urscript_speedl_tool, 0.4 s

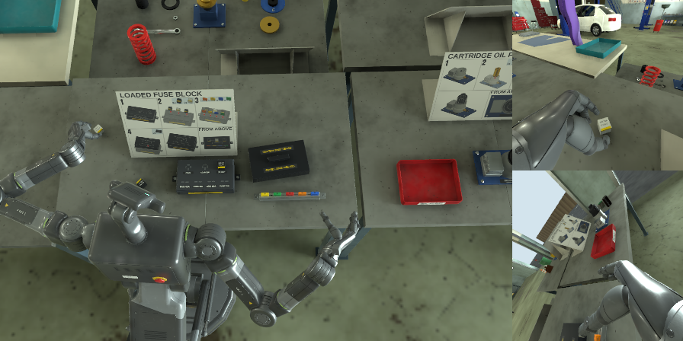R 251 1596 415, -13 24 96, 95 30 6, 96, tips 15 -12 123, 21 106 124, 4 106 125, -13 107 122, -28 104 102. L -665 1716 793, 39 82 43, 74 0 -67, 28, tips 15 -17 124, 15 -77 126, 6 -43 74, -10 -40 66, -22 -40 59. Base. Camera 1783, -2 94 34, 100 2 0

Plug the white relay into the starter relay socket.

speedl(in_tool([0.000, 0.000, 0.000, 0.00, 0.00, 0.00]), a=5) # right
rq_move(0) # right
set_thumb([0.000, 0.000, 0.000]) # right
set_index([0.000, 0.000, 0.000]) # right
set_middle([0.000, 0.000, 0.000]) # right
set_ring([0.000, 0.000, 0.000]) # right
set_little([0.000, 0.000, 0.000]) # right
speedl(in_tool([0.003, -0.004, 0.011, 0.00, 0.00, 0.00]), a=5) # left
rq_move(181) # left
set_thumb([0.000, 0.000, 0.000]) # left
set_index([0.000, 0.000, 0.000]) # left
set_middle([0.000, 0.000, 0.000]) # left
set_ring([0.000, 0.000, 0.000]) # left
set_little([0.000, 0.000, 0.000]) # left
set_base([0.000, 0.000, 0.000])
